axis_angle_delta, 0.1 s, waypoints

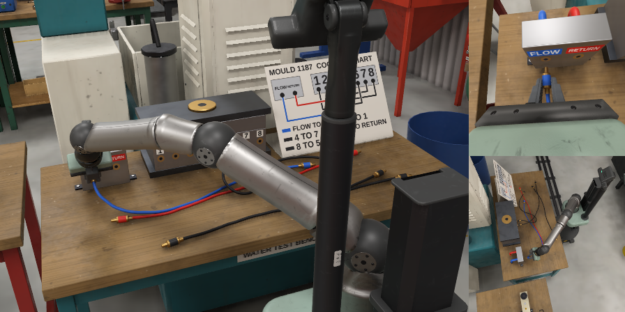R 634 511 69, 59 0 -81, 0 -100 0, 17. Camera -698 524 774, 85 -28 -46, -32 -95 -3

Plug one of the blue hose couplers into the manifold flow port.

position: 0.1 0.0 0.1; rotation: -0.52 -0.70 0.49 0.1; gripper: 0.0
